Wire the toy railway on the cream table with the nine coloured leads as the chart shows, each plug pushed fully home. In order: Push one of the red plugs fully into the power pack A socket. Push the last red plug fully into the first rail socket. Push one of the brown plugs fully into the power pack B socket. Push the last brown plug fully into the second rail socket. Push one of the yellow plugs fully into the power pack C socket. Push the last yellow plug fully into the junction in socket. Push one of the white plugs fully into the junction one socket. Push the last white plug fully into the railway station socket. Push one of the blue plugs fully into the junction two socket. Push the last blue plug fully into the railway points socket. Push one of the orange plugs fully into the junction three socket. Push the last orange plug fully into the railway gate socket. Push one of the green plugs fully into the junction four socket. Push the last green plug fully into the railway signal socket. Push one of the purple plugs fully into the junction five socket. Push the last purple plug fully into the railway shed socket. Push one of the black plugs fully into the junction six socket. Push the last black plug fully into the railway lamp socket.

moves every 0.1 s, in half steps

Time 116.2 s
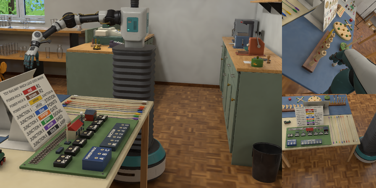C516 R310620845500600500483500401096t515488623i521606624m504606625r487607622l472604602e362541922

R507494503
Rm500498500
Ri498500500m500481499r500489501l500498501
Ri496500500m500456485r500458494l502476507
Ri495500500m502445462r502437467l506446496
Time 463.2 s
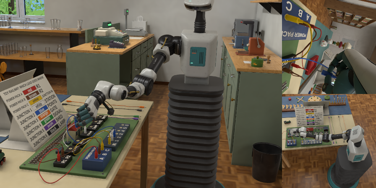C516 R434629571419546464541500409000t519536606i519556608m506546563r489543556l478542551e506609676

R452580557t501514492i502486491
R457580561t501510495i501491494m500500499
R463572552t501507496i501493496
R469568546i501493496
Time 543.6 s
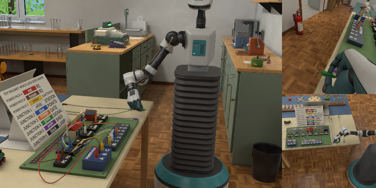C516 R505660717540591493488497401000t518535606i519556607m506544563r490543557l478542551e509631820

R466392510484474509500
R462388511480470512500
R462390511479470511500
R462390509479470511500i500493496l500500499
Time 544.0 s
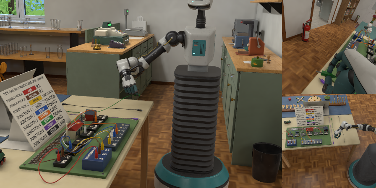C516 R498639718535593488507485401001t518535606i520556608m506545563r490543556l478542551e493616824

R462390509479472511500t501509495i500491495
R462388511480472512500t501508496i500492496
R463390512481470510500i501493496r500501500
R462392511480470512500
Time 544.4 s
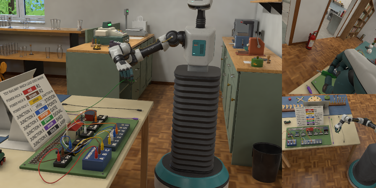C516 R488614720530593481531472409001t518535606i519556608m506545563r490543556l478542550e483599824

R462392509479470511500
R462390511480472512500
R463388512481472510500
R470392512484476509500i502492495
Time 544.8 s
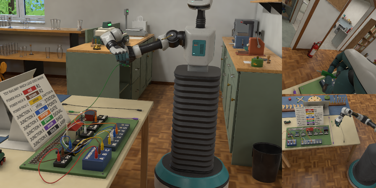C516 R480593722527593474551463422001t518535606i519556608m506545563r490543556l478542550e480591818

R478392513486480508500t502510495i502491494
R491394513492488505500t502512494i502489493
R501400515497494503500t501507497i501493496
R509416516t501508496i500492495
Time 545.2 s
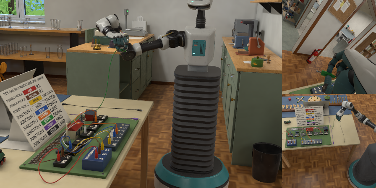C516 R476572724527592470560460430001t518535606i521556608m506545563r490543556l478542550e480584807

R514426518i499493496
R517436522t501507497
R521438523
R523450519
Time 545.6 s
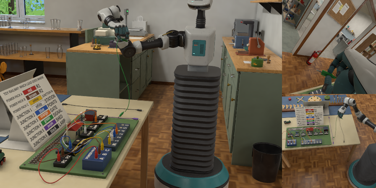C516 R479558728526592470560460430001t518535606i519556607m506545563r490543556l478542550e480579804

R527462513
R531472508
R534476507
R533478509
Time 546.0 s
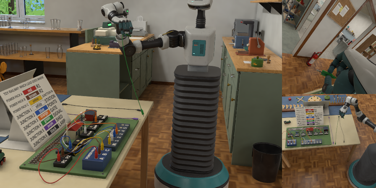C516 R484553729526592470560460430001t518535606i519556607m506545563r490543556l478542550e480578803

R533478509
R531478508
R532478506
R532478506
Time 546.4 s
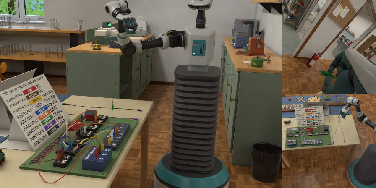C516 R490549731526592470560460430001t518535606i519556607m506545563r490543556l478542550e481577803

R534478507
R534478507
R534478507
R534478507
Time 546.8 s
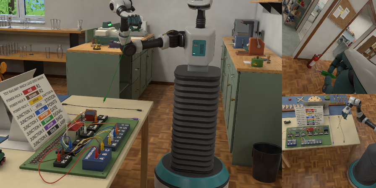C516 R496545731526592470560460430001t518535606i519556607m506545563r490543556l478542550e481577801

R530480505
R520486503
R509492504
hold
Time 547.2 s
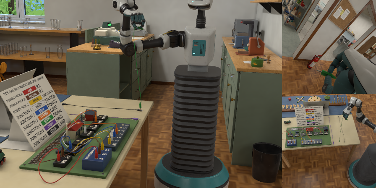C516 R500543732526592470560460430001t518535606i519556607m506545563r490543556l478542550e482577800

hold
hold
hold
hold
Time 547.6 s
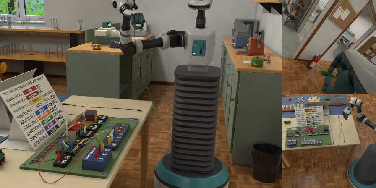C516 R500543732526592470560460430001t518535606i519556607m506545563r490543556l478542550e482577800

hold
hold
hold
hold
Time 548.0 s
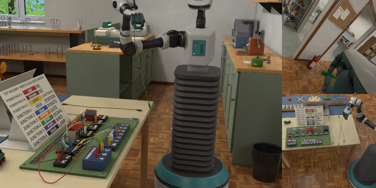C516 R500543732527592470560460430001t518535606i519556607m506545563r490543556l478542550e482577800

hold
hold
hold
hold
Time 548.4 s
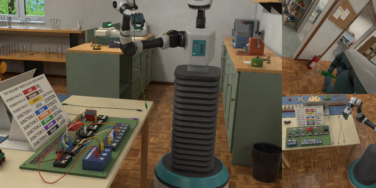C516 R500543732526592470560460430001t518535606i519556607m506545563r490543556l478542550e482577800

hold
hold
hold
hold
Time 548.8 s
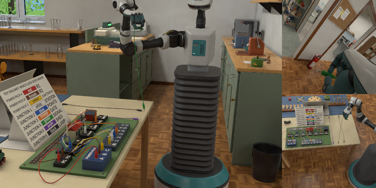C516 R500543732526592470560460430001t518535606i519556607m506545563r490543556l478542550e482577800

hold
hold
hold
hold
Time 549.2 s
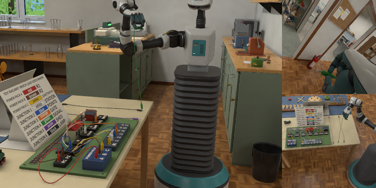C516 R500543732526592470560460430001t518535606i519556607m506545563r490543556l478542550e482577800

hold
hold
hold
hold
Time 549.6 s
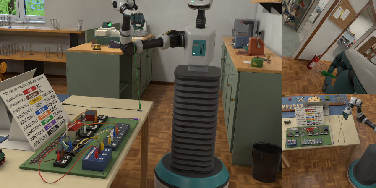C516 R500543732526592470560460430001t518535606i519556607m506545563r490543556l478542550e482577800

hold
hold
hold
hold
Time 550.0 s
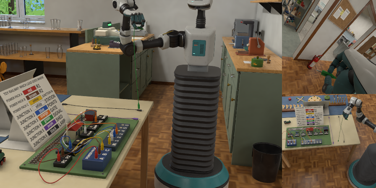C516 R500543732526592470560460430001t518535606i519556607m506545563r490543556l478542550e482577800

hold
hold
hold
hold
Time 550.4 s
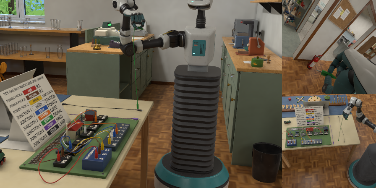C516 R500543732526592470560460430001t518535606i519556607m506545563r490543556l478542550e482577800

hold
hold
hold
hold
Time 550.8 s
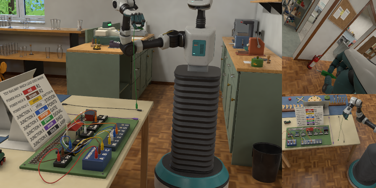C516 R500543732526592470560460430001t518535606i519556607m506545563r490543556l478542550e482577800

hold
hold
hold
hold
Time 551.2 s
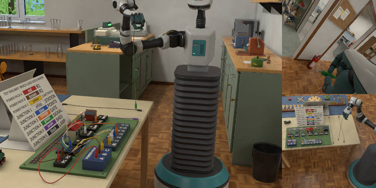C516 R500543732526592470560460430001t518535606i519556607m506545563r490543556l478542550e482577800

hold
hold
hold
hold
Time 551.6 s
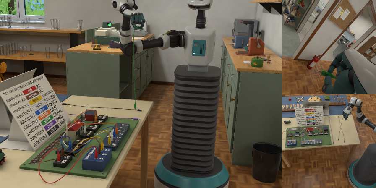C516 R500543732526592470560460430001t518535606i519556607m506545563r490543556l478542550e482577800

hold
hold
hold
hold
